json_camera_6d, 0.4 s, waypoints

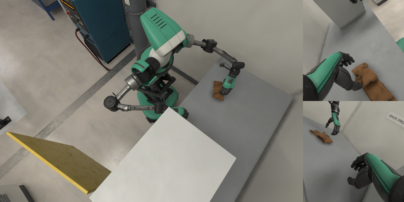R 222 97 1068, 42 39 82, 91 -11 -41, 32, tips 15 23 124, 21 70 125, 4 70 125, -13 71 122, -27 72 109. L 574 -104 1189, 8 32 94, 40 -88 26, 72, tips 14 -4 125, 21 -90 125, 4 -90 125, -13 -91 121, -28 -92 108. Base. Camera 1993, -5 -40 -91
{"right": {"position": [0.222, 0.097, 1.068], "rotation": [0.070, -0.913, 0.401, 0.906, -0.110, -0.409], "gripper": 0.032, "thumb": [0.015, 0.023, 0.124], "index": [0.021, 0.070, 0.125], "middle": [0.004, 0.070, 0.125], "ring": [-0.013, 0.071, 0.122], "little": [-0.027, 0.072, 0.109]}, "left": {"position": [0.574, -0.104, 1.189], "rotation": [-0.913, -0.355, 0.200, 0.398, -0.880, 0.259], "gripper": 0.072, "thumb": [0.014, -0.004, 0.125], "index": [0.021, -0.090, 0.125], "middle": [0.004, -0.090, 0.125], "ring": [-0.013, -0.091, 0.121], "little": [-0.028, -0.092, 0.108]}, "base": [0.000, 0.000, 0.000]}

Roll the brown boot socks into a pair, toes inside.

{"right": {"position": [0.222, 0.096, 1.068], "rotation": [0.070, -0.914, 0.401, 0.906, -0.110, -0.409], "gripper": 0.032, "thumb": [0.015, 0.023, 0.124], "index": [0.021, 0.070, 0.125], "middle": [0.004, 0.070, 0.125], "ring": [-0.013, 0.071, 0.122], "little": [-0.028, 0.073, 0.109]}, "left": {"position": [0.571, -0.091, 1.197], "rotation": [-0.918, -0.344, 0.198, 0.381, -0.904, 0.192], "gripper": 0.061, "thumb": [0.015, -0.009, 0.125], "index": [0.021, -0.086, 0.125], "middle": [0.004, -0.088, 0.125], "ring": [-0.013, -0.086, 0.121], "little": [-0.028, -0.088, 0.109]}, "base": [0.000, 0.000, 0.000]}
